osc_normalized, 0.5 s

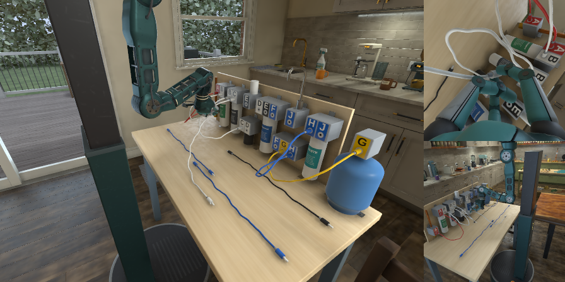R 390 128 207, 59 44 -67, 69 16 71, 22, tips 0 29 107, 11 6 151, -14 8 153. Base. Camera -134 -735 579, 47 75 -46, 85 -53 0

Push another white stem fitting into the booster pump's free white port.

[0.462, -0.445, -0.311, -0.059, 0.082, -0.455, 0.90, 0.000, 0.000, 0.000, 0.000, 0.000, 0.000, 0.000, 0.000, 0.000, 0.000, 0.000, 0.000]
